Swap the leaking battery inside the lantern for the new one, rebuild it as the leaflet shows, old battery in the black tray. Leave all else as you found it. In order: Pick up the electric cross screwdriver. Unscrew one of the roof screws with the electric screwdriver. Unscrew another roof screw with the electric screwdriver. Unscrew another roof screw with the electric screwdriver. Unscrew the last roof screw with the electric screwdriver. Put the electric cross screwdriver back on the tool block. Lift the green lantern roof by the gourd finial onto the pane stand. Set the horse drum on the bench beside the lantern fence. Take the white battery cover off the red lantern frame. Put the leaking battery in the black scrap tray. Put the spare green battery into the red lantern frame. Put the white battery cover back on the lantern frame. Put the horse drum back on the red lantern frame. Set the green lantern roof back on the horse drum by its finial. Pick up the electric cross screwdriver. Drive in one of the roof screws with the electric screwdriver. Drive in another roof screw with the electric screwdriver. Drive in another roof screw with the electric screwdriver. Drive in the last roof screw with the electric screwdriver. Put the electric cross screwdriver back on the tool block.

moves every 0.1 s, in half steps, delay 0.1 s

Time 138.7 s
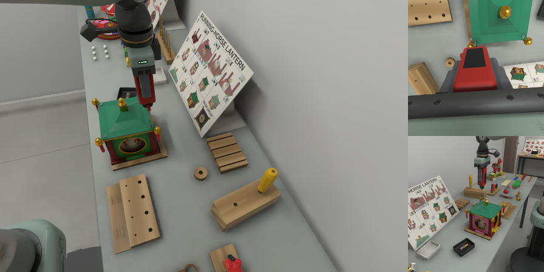C552 R471601364500600500467500594042e406529303

hold
hold
hold
hold
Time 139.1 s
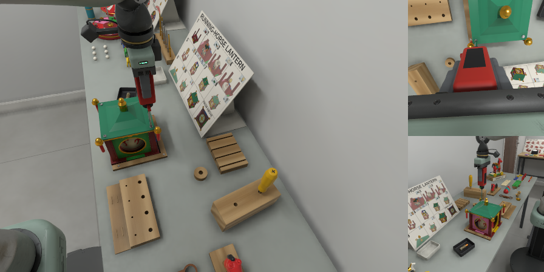C552 R471602364500600500467499594042e406529303

hold
hold
hold
hold
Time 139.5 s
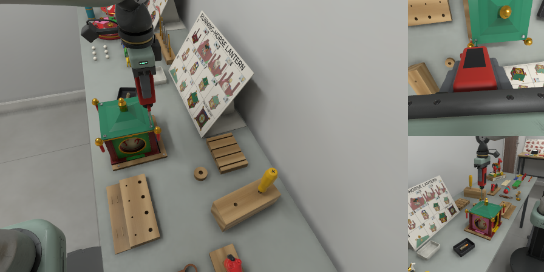C552 R471602364500600500467499594042e406529303

hold
hold
hold
hold
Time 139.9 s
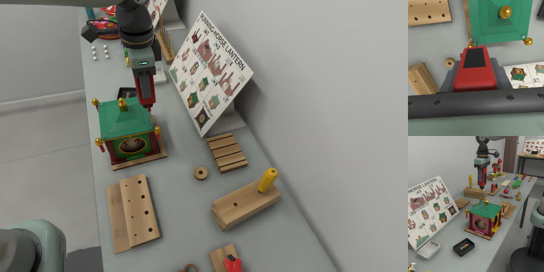C552 R471602364500600500467500594042e406529303

hold
R500514500
hold
hold
R500508500500500500500
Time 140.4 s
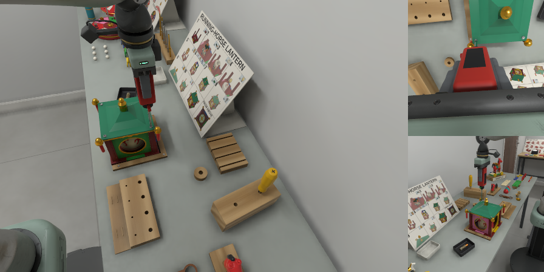C552 R471602364500600500465500594042e406529303

R500502500500496500500
R500500500500490500500
R500498500500488500500
R500490500500492500500
